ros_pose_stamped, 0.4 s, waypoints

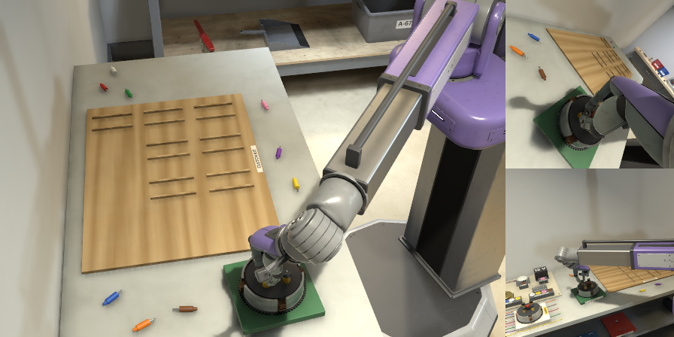R 666 289 953, -1 0 -100, 11 -99 0, 0, tips 16 33 122, 17 63 122, 7 33 70, -8 29 64, -18 30 57. Base. Camera 997 916 1847, -32 -67 -67, -90 43 0
pose: {position: {x: 0.6661, y: 0.2888, z: 0.9528}, orientation: {x: -0.999, y: -0.054, z: 0.005, w: 0.000}}
gripper: {position: 0.0002}
thumb: {thumb_x: 0.0159, thumb_y: 0.0326, thumb_z: 0.1219}
index: {index_x: 0.0166, index_y: 0.0630, index_z: 0.1225}
middle: {middle_x: 0.0068, middle_y: 0.0326, middle_z: 0.0702}
ring: {ring_x: -0.0083, ring_y: 0.0288, ring_z: 0.0643}
little: {little_x: -0.0180, little_y: 0.0304, little_z: 0.0569}
base: {forward: 0.0000, left: 0.0000, turn_left: 0.000}

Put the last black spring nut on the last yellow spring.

pose: {position: {x: 0.6649, y: 0.2883, z: 0.9545}, orientation: {x: -0.854, y: -0.520, z: 0.004, w: 0.000}}
gripper: {position: 0.0116}
thumb: {thumb_x: 0.0149, thumb_y: 0.0250, thumb_z: 0.1220}
index: {index_x: 0.0155, index_y: 0.0700, index_z: 0.1234}
middle: {middle_x: 0.0068, middle_y: 0.0341, middle_z: 0.0792}
ring: {ring_x: -0.0084, ring_y: 0.0288, ring_z: 0.0723}
little: {little_x: -0.0176, little_y: 0.0310, little_z: 0.0646}
base: {forward: -0.0002, left: 0.0000, turn_left: 0.000}
